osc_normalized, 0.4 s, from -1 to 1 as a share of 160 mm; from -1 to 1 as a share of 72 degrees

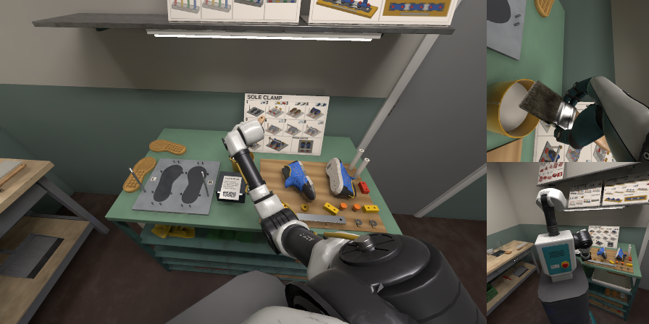R 609 -369 156, 23 -54 -81, 94 33 5, 45, tips 15 16 124, 24 76 125, 7 76 125, -10 41 57, -22 41 52. Base. Head -30 45. Camera 66 -44 670, 61 -35 -71, -50 -87 0

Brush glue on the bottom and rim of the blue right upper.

[0.024, -0.065, 0.115, -0.216, -0.062, 0.062, 0.36, 0.000, 0.000, 0.000, 0.000, 0.000, 0.000, 0.000, 0.000, 0.000, 0.002, 0.011, -0.005, -0.004, 0.005, -0.010, 0.000, 0.000, 0.000, 0.000, 0.000]
